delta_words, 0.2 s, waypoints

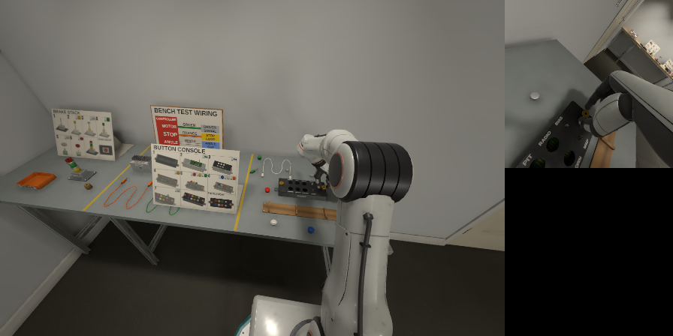R 365 652 612, 2 100 0, 100 -2 4, 12, tips 23 42 176, 22 87 178, 10 64 98, -14 59 89, -31 57 80. Base. Head 8 41. Camera 1578, 0 66 75, 100 0 0

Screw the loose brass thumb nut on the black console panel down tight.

R right 0 close 2t486503500i512499500m500500499r500500500l500500500 B500500500 E499500
